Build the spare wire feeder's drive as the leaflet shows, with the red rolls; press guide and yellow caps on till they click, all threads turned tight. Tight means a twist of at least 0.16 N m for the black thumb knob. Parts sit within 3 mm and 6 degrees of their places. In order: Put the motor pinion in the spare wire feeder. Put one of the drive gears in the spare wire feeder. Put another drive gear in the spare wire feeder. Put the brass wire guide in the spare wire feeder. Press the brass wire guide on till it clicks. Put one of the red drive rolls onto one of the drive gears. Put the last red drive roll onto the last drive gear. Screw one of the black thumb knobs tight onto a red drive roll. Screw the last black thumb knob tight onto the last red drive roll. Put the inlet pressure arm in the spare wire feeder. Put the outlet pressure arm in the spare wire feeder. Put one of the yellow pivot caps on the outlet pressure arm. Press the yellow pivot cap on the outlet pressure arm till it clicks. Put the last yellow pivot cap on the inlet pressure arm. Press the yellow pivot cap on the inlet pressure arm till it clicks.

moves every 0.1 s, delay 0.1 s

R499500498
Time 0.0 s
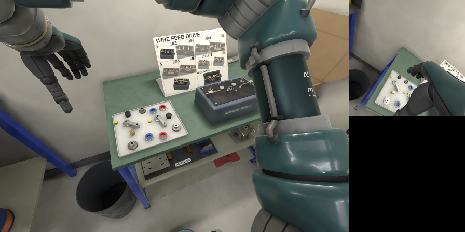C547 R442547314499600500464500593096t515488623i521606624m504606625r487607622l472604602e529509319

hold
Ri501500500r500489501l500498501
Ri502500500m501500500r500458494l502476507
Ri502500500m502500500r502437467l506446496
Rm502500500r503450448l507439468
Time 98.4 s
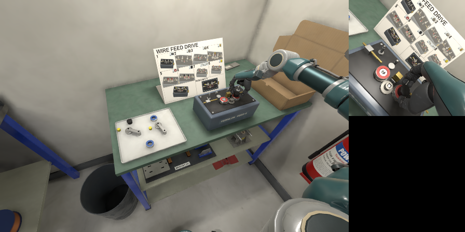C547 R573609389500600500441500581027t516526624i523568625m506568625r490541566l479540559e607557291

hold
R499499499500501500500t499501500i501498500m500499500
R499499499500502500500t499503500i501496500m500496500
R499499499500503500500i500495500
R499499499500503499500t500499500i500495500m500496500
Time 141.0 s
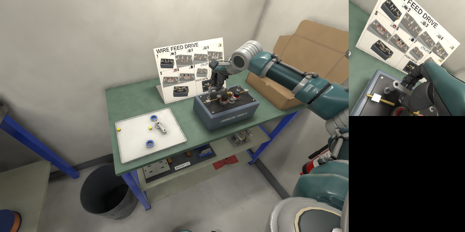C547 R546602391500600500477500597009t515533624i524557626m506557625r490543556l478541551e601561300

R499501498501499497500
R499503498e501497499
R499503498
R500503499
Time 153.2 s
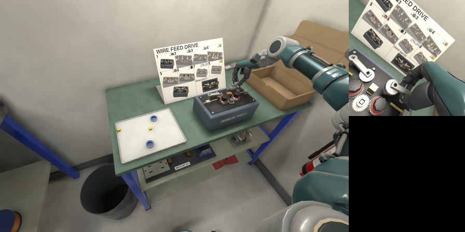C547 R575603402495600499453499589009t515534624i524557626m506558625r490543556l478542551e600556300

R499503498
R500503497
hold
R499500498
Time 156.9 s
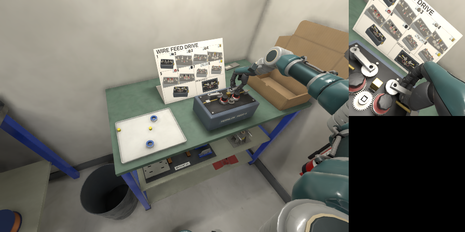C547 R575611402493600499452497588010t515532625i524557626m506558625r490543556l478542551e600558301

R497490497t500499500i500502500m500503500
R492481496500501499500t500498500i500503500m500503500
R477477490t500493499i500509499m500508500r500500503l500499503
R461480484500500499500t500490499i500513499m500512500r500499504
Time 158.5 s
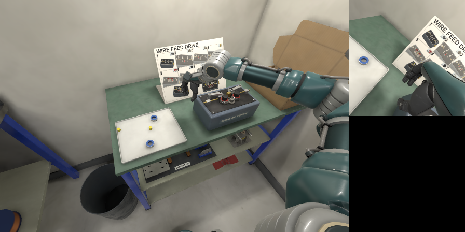C547 R512607379497600499450499587037t515521624i523573626m506573625r490541566l479539559e593555309

R449524480501499499500
R450525480e469509521
R450524480
R450525481500499499500
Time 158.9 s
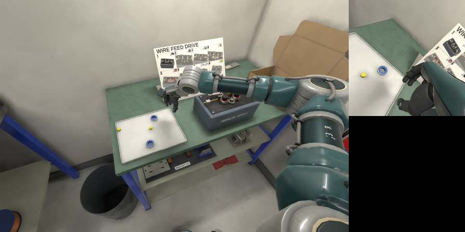C547 R492617372498600500449500586037t515521624i523573626m506573625r490541566l479539560e581559318

R452528481
R456529483e462516515
R468528487501499500500
R481525492501499499500
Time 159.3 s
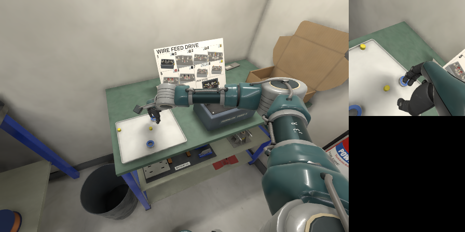C547 R473629365499600499449501586037t515521624i523573626m506573625r490541566l479539560e566565325

R493515495
R498506497
hold
hold
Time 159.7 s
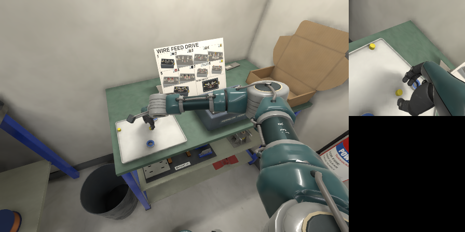C547 R468635363500600500448500585037t515521624i523573626m506573625r490541566l479539560e561569327

R499499499
R499504500t500505500i500494500m500495500
R499512501
R500517500i500494500m500495500
R500514499t500504500i500494500m500495500
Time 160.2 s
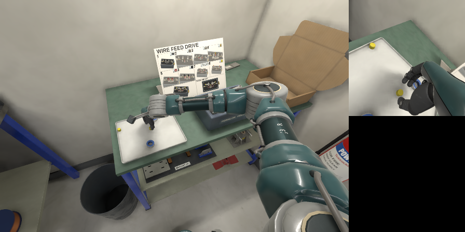C547 R468637364500600500448500585030t515524624i523568626m506569625r490541566l479539560e561570327

R500508499i500494500m500495500
Rt500504500i500494500m501495500
Rt500504500i500494500m501495500
Rt500504500i500494500m500495500
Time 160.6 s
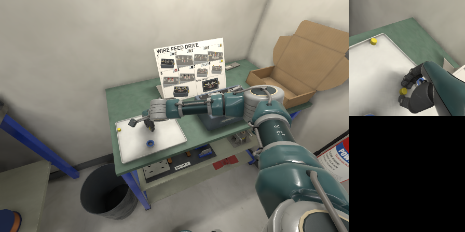C547 R468642364500600500448500585019t515528624i523561626m506563625r490541566l479539560e560572326

Rt500504500i500494500m500495500
Rt500504500i500493499m500495500
Rt500499500i500499499m500495500
Rt500502499i499497499m500499499
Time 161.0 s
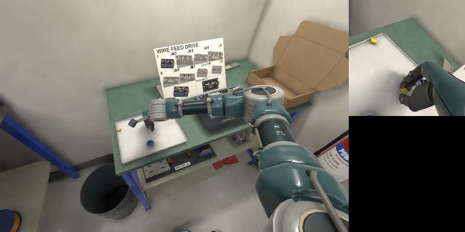C547 R468642364500600500448500585011t515531625i524556626m507557626r490541566l479539560e560572326

Rt501512497i499494498m499497498r500500499l500500499
Rt502520494i498491497m499494496r500500497l501500497
Rt502517495
Ri498491497m500493497r500500497l501501497
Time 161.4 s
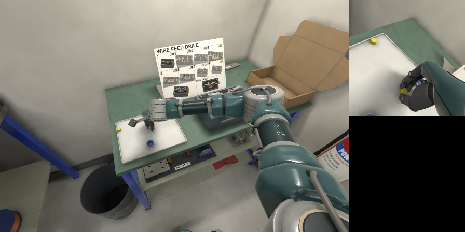C547 R468642364500600500448500585008t514533624i524554626m506556625r490541565l479539559e560572326

Rr500500497l501501497
R500498499t502514496
R503489500t502512496i497492497m500494497r500500497l500500498
R509478502t502511497m500495498l500500498
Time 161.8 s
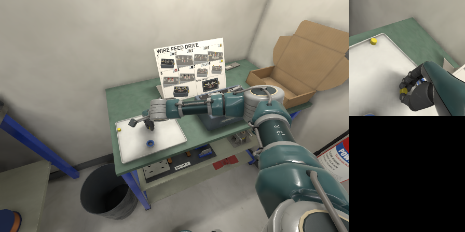C547 R468642364500600500448500585007t514533624i525554626m506556625r490541561l479540555e560572326

R521469507i498493498r500501497l500500498e521481496
R532466511t502510497l500501498e530477492
R541467514i498493497m499496498r500501498
R544469515i498494497r499501498l500501499
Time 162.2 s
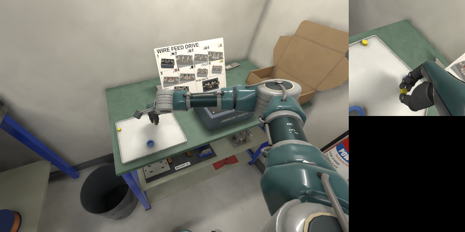C547 R476631367500600500448500585008t515533624i525554626m507556625r490541558l479540552e568565325

R545471516t502509497l500501499
R544471516t502509498r500501499
R544471515
R545471515i498494498e527487481
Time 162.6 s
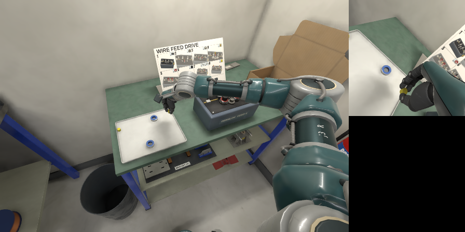C547 R494619373500600500448500585008t515533624i524554626m506556625r490542556l478541551e582559318

R545472516e525488481
R546473516500501500500e523492481
R547476517e520495481
R548479517e518496483
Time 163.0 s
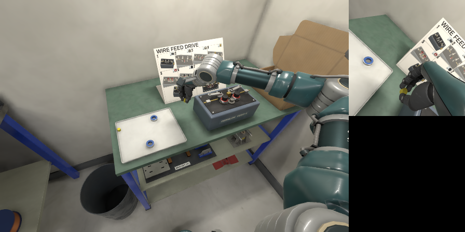C547 R512608380500600500448500585008t515533624i524554626m506556625r490543556l478542551e592555310

R549484517e515497484
R551489517
R552493518
R552496518
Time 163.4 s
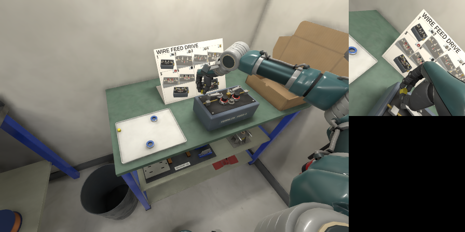C547 R533602387500600500448500586008t515533624i524554626m506556625r490543556l478542551e599555303

R552498518t501511497i498493498
R552499518t501512496i498492497
R552499518m500495498
R551500518
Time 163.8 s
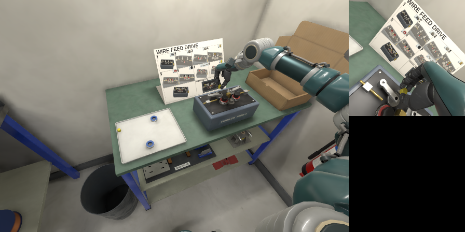C547 R554601395500600500449500586008t515533624i524554626m506556625r490543556l478542551e601555300

R550499517
R546501516e493500510
R536505512e493500509
R523508507
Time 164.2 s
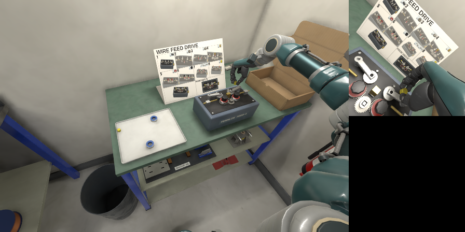C547 R574602403500600499448500586007t514533624i524554626m506556625r490543556l478542551e599556302

R510506502
hold
hold
hold
